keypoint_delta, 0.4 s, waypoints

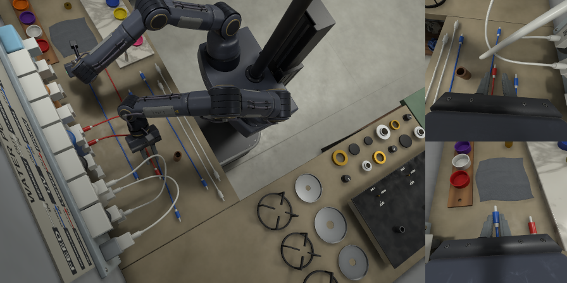R -327 1189 655, -31 76 56, 87 0 49, 14. L -16 1124 254, 32 76 -56, -87 0 -50, 26. Base. Camera 2087, 18 94 28, 98 -18 0

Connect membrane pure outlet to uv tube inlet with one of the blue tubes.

R497499506511501507487501494 L433523466498500499498500499 B500500500
